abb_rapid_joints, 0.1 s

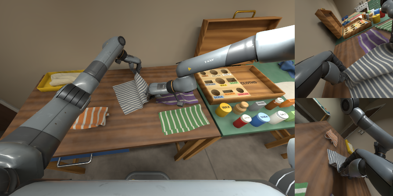R joints 105 53 -124 101 -144 -18 -130, 517 -17 913, 21 28 -94, 11 95 31, 0, tips 16 45 124, 24 56 126, 6 48 126, -13 47 121. L joints 61 19 -25 49 74 -74 -44, 716 70 929, -7 -11 -99, -41 91 -7, 0, tips 15 -39 124, 24 -50 125, 6 -49 125, -13 -47 121. Torso joints 667. Base. Head 0 52. Camera 125 0 1415, 62 0 -79, 0 -100 0
T_ROB_R: MoveAbsJ [105.2,53.1,-124.3,100.7,-144.4,-17.7,-130.4], vmax, fine, tool0;
T_ROB_R: g_MoveTo 0.0;
T_ROB_R: Set_thumb [15.5,45.3,124.0];
T_ROB_R: Set_index [24.2,55.6,126.2];
T_ROB_R: Set_middle [5.6,48.4,125.5];
T_ROB_R: Set_ring [-12.6,47.2,121.2];
T_ROB_L: MoveAbsJ [61.1,19.5,-25.2,48.6,73.6,-74.0,-44.1], vmax, fine, tool0;
T_ROB_L: g_MoveTo 0.0;
T_ROB_L: Set_thumb [14.6,-38.7,123.8];
T_ROB_L: Set_index [23.7,-49.9,124.8];
T_ROB_L: Set_middle [5.6,-49.4,125.5];
T_ROB_L: Set_ring [-12.6,-47.3,121.2];
Set_torso [667.3];
Set_base [0.0,0.0,0.0];
Set_head [0.1,52.0];

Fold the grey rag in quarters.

T_ROB_R: MoveAbsJ [105.7,52.9,-124.5,101.0,-144.5,-17.4,-130.3], vmax, fine, tool0;
T_ROB_R: Set_thumb [21.4,76.1,110.1];
T_ROB_R: Set_index [22.1,34.8,117.1];
T_ROB_R: Set_middle [5.6,39.3,120.3];
T_ROB_R: Set_ring [-13.0,47.1,121.2];
T_ROB_L: MoveAbsJ [60.3,20.0,-24.9,50.0,73.6,-74.1,-43.9], vmax, fine, tool0;
T_ROB_L: Set_thumb [20.5,-68.7,110.3];
T_ROB_L: Set_index [21.9,-31.6,116.2];
T_ROB_L: Set_middle [5.6,-38.6,119.5];
T_ROB_L: Set_ring [-13.1,-48.0,121.2];
Set_base [0.1,0.0,0.0];
Set_head [0.2,51.9];
